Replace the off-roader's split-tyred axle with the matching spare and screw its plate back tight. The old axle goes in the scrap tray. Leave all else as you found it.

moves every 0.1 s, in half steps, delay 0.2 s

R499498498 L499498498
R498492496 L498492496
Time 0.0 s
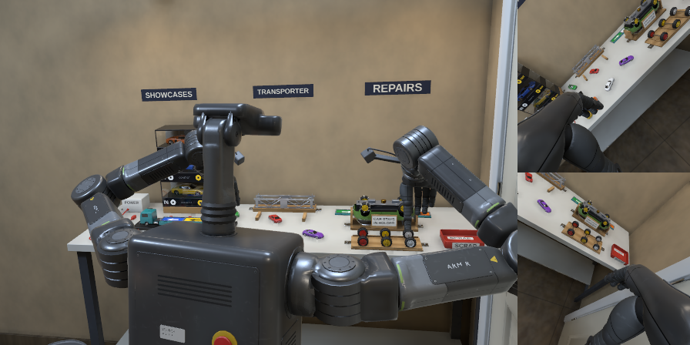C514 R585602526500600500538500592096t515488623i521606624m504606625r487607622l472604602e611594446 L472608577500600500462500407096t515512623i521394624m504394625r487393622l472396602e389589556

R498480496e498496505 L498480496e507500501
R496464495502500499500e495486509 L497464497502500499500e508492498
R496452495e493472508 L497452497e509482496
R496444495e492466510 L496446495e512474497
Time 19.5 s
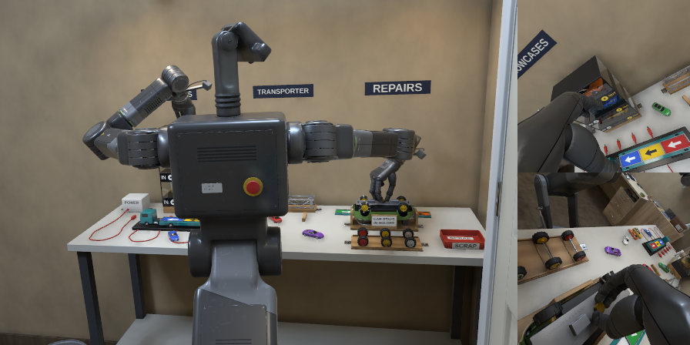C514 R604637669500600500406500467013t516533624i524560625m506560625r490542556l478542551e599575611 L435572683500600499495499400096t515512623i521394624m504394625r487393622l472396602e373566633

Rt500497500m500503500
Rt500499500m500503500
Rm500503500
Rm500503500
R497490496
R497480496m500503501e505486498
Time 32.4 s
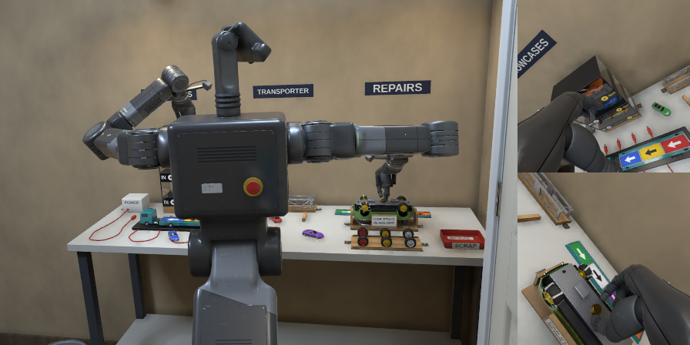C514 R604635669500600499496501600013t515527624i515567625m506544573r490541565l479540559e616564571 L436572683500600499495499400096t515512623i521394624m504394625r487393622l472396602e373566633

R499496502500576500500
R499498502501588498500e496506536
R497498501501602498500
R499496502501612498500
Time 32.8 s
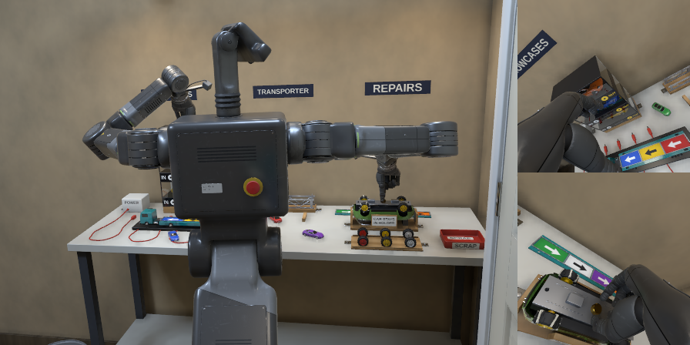C514 R604635669499600499546501589013t515527624i515567625m506544574r490540566l479540559e615565574 L435572683500600499495499400096t515512623i521394624m504394625r487393622l472396602e373566633

R500496500500620500500e476518593
R498498499500622500500
R498496499498624499500
R496498498498624499500
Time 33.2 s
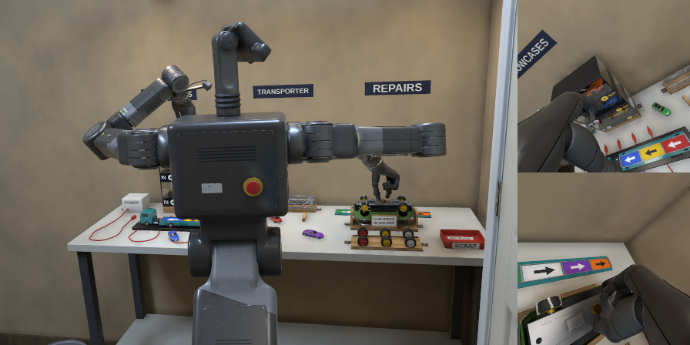C514 R604635669499600501595500530013t515527624i515567625m506544574r490540566l479540559e611569590 L435572683500600499495499400096t515512623i521394624m504394625r487393622l472396602e373566633

R496498498498618499500e453520586
R496502498497594501500
R497504496497566501500
R498510495500548500500
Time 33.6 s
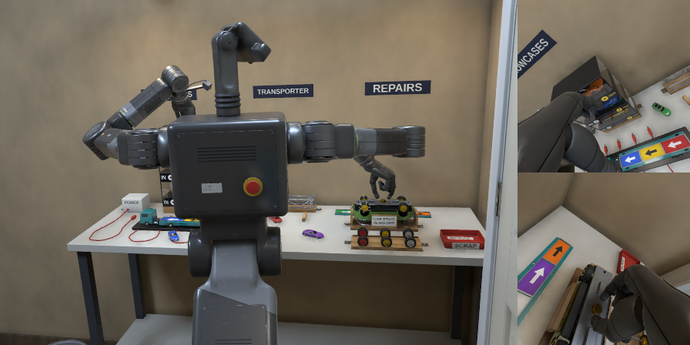C514 R604635669500600501590500456013t515527624i515567625m506544574r490540566l479540559e603573606 L435572683500600499495499400096t515512623i521394624m504394625r487393622l472396602e373566633

R499512497500538500500
R498508499500524500500
hold
R498498499500502500500
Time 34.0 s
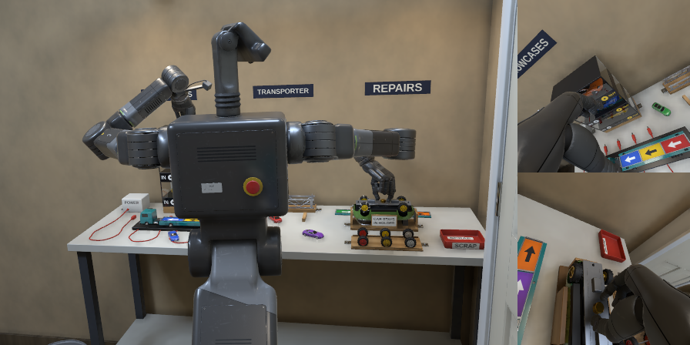C514 R604637669500600500574500433013t515527624i515567625m506544574r490540566l479540559e599575611 L435572683500600499495499400096t515512623i521394624m504394625r487393622l472396602e373566633

R499496497
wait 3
R499496497
hold
hold
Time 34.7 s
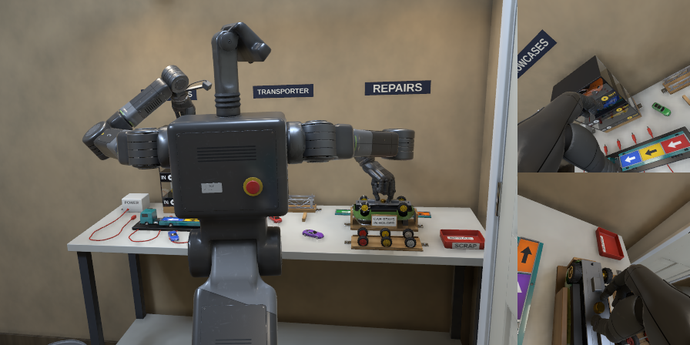C514 R604637669500600500574500432013t515527624i515567625m506544574r490540566l479540559e599575611 L435572683500600499495499400096t515512623i521394624m504394625r487393622l472396602e373566633

hold
Rt500504500i500496500
R499498497500498500500
R499498497500496500500t500504500i500496500
R499498497500492500500t499503500i500496500
R498498499500480500500t499503500i500496500
R498498499500462500500t500499500i500498500
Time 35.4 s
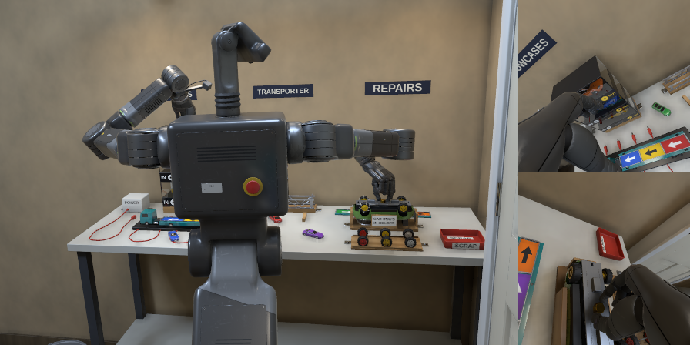C514 R604637669500600500574500433008t516531624i515564625m506544574r490540566l479540559e600575610 L435572683500600499495499400096t515512623i521394624m504394625r487393622l472396602e373566633

R498496499500432500500t501504499i501496499r500500499e528478465
R499496497500402500500t501508497i502491497m500500497r500500497l500500498
R499496497502386501500t501512496i502488496
R499496497503382499500m500500497r500500497l500500497
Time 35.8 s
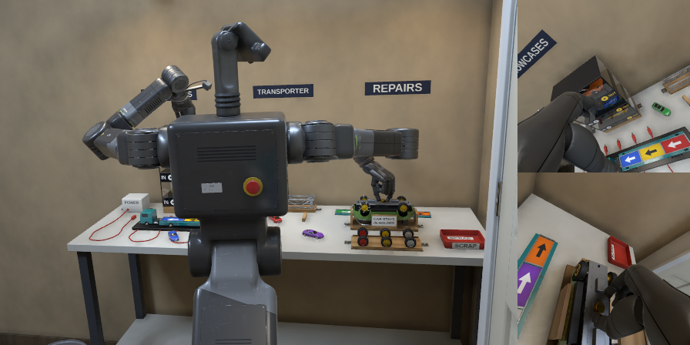C514 R604637669500600500589500454006t515532624i515562626m506544574r490540566l479540559e603574607 L435572683500600499495499400096t515512623i521394624m504394625r487393622l472396602e373566633

R498496499503382499500m500500497r500500497
R498496499500382500500m500500497r500500497l501501498
R498496499500382500500m500500497r500500497l501501498
R498496499502384501500m500500497r500500497l500501498
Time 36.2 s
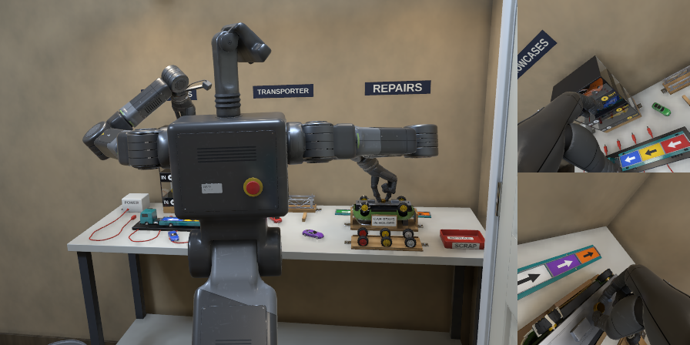C514 R604637669500600500591500541004t516533624i516561625m507544570r490540562l479540556e613569586 L435572683500600499495499400096t515512623i521394624m504394625r487393622l472396602e373566633

R498496499502398501500
R499496497502412501500i502489496m500500497r500501498l500500498
R498496499502420501500
R500496500502426501500m500500497r500501498l500501498
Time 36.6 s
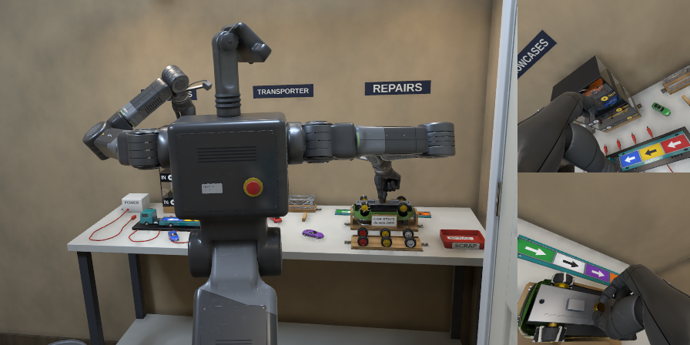C514 R604637669500600499546501589004t516534623i516561625m507544567r490540559l479541554e615566575 L436572683500600499495499400096t515512623i521394624m504394625r487393622l472396602e373566633

R500496500500432500500
R500496500500434500500
R500496500500432500500i501489497m500501499r499502499
R500496500502428501500e498498523
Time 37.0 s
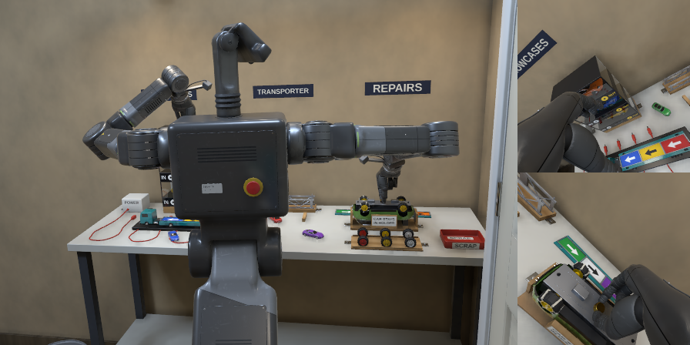C514 R604637668500600499497501600004t516533623i516561625m507544563r490541557l478542551e616565571 L435572683500600499495499400096t515512623i521394624m504394625r487393622l472396602e373566633

R500496500502426501500
R500496500501422498500
R498496499500408500500
R496496498500394500500
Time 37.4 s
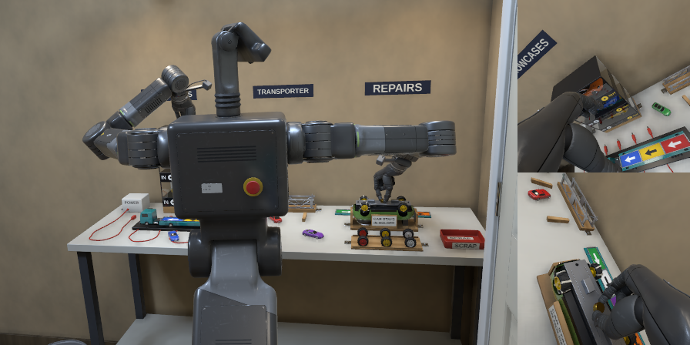C514 R604637669500600500451500587005t516533623i515561625m507545562r490543556l478542551e615565576 L435572683500600499495499400096t515512623i521394624m504394625r487393622l472396602e373566633

R496496500500384500500
R496496500500380500500
R496496498498378499500
R496496498498390499500e431508618
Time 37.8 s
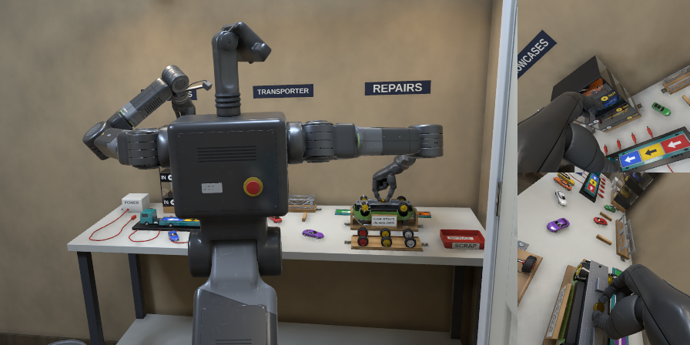C514 R604637669500600500408500538005t517533623i515561625m507545562r490543556l478542551e611570591 L436572683500600499495499400096t515512623i521394624m504394625r487393622l472396602e373566633

R496496498498428499500
Rt498511497
hold
hold
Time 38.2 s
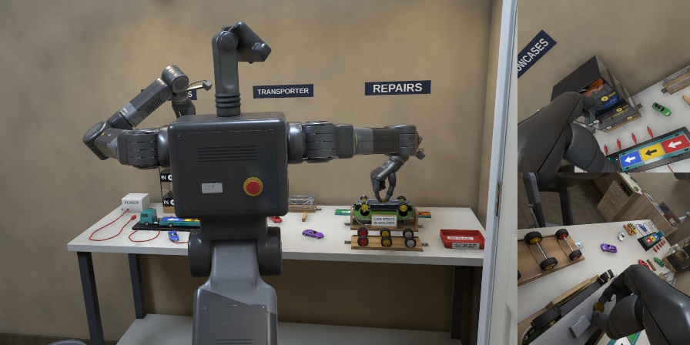C514 R604637669499600501405499468005t517533623i515561625m507545562r490543556l478542551e599572612 L435572683500600499495499400096t515512623i521394624m504394625r487393622l472396602e373566633

Rt499510497
R496496498498502499500t500505499i501495499
R496494498498508499500t501500500i500500499
R498486499500522500500t500499500i500501500
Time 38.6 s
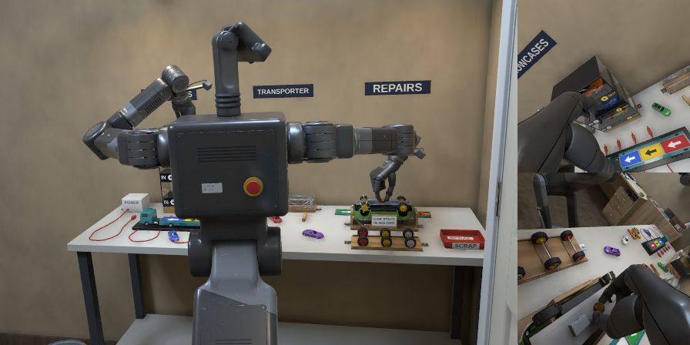C514 R604637669500600500405500468005t515533624i515561625m507545562r490543556l478542551e599572612 L436572683500600499495499400096t515512623i521394624m504394625r487393622l472396602e373566633

R499480497501540498500t500499500i500502500
R500482496501572498500t500498499i500502500
R500490496500600500500t500496500i500503500m500500502r500499502l500499501
R500496496500618500500i499503500m500499505r500499504l501498503e556480383
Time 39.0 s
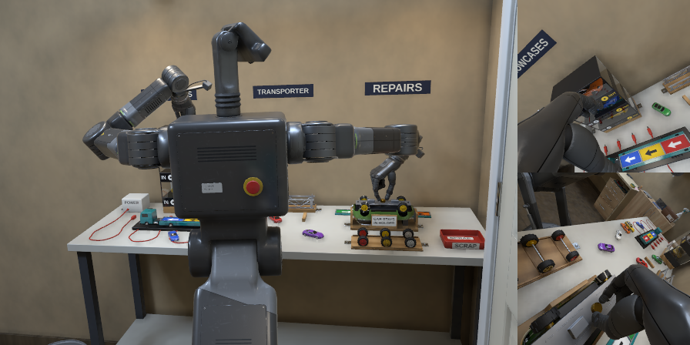C514 R604635669500600500402500481007t516532624i516563625m507545562r490543556l478542551e602572608 L435572683500600499495499400096t515512623i521394624m504394625r487393622l472396602e373566633

R499496497502622501500m500500507l501497504
R496496498502612501500t499498500m500499504r500499506l501499505
R496496498502600501500m500498505
R496498498502590501500m499499505r500499505l500500503
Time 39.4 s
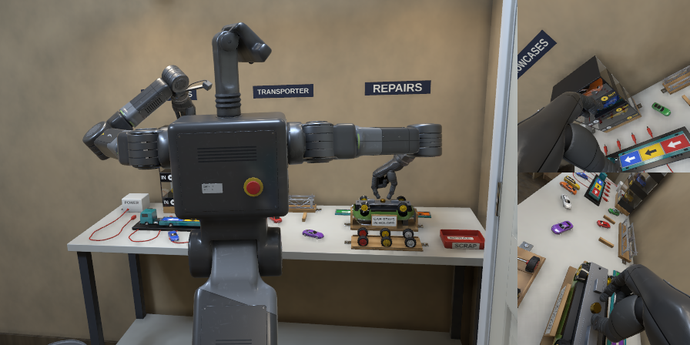C514 R604635669501600499414501552012t516528624i515566625m507544567r490541559l479540554e612568586 L436572683500600499495499400096t515512623i521394624m504394625r487393622l472396602e373566633

R497500496502580501500m499500505r500500502
R496498498502572501500m500500502r500500502l500500502
R496498498500568500500t500500501m500501501
R498496499500568500500m500501501
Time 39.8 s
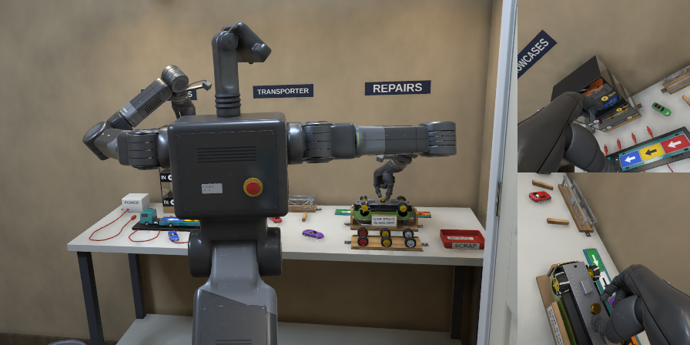C514 R604635669501600499461501592013t515527624i515567625m506543573r490540565l478539558e615565573 L435572683500600499495499400096t515512623i521394624m504394625r487393622l472396602e373566633

R497496501500568500500
R500498500500570500500
R498498499500576500500
R500498500500590500500e496502536
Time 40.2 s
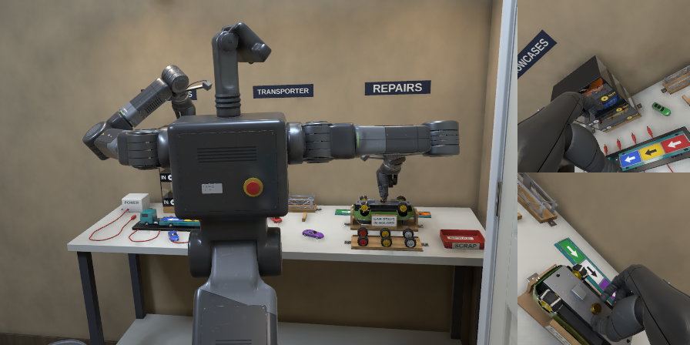C514 R604635668500600499506501600013t515527625i515567625m506543574r490540566l478539559e616564570 L435572683500600499495499400096t515512623i521394624m504394625r487393622l472396602e373566633

R497496501501602498500
R499494502501612498500
R497498501501618498500
R499498502500624500500
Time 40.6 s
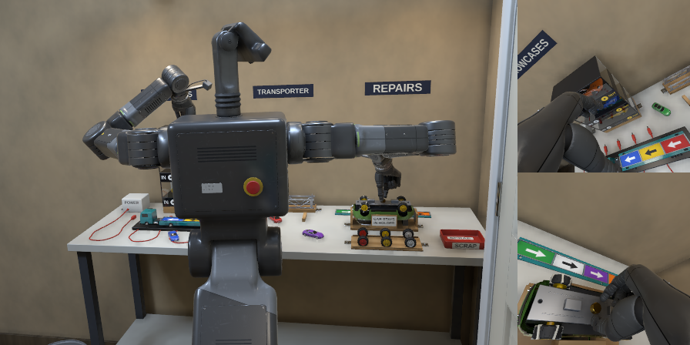C514 R604635668499600499560501580013t515527625i515567625m506544574r490540566l478539560e615565576 L436572683500600499495500400096t515512623i521394624m504394625r487393622l472396602e373566633

R498498499498624499500e461516605
R498498499498622499500
R496496498498620499500
R495500496497596501500
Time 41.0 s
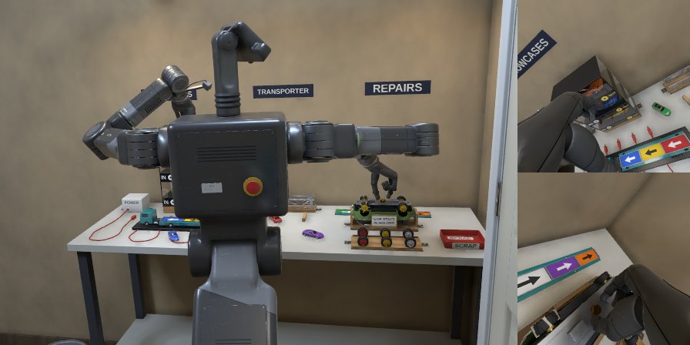C514 R604635669499600501599501512013t515527625i515567625m506544574r490540566l478539560e610569594 L435572683500600499495499400096t515512623i521394624m504394625r487393622l472396602e373566633

R497504496497568501500
R499508497500548500500
R499512497500540500500
R499508497500528500500
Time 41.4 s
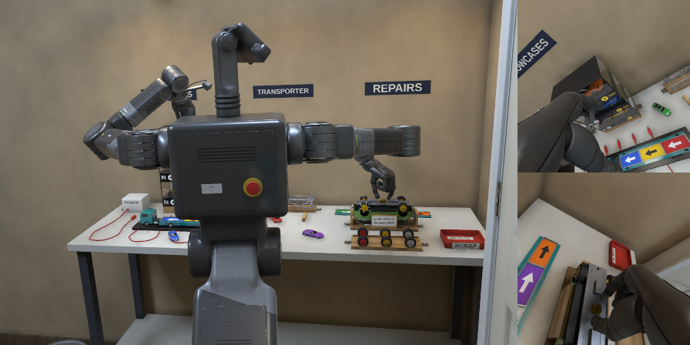C514 R604635669500600500585500448013t515527625i515567625m506544574r490540566l478539560e602573608 L435572683500600499495499400096t515512623i521394624m504394625r487393622l472396602e373567634

R498502499
hold
hold
hold
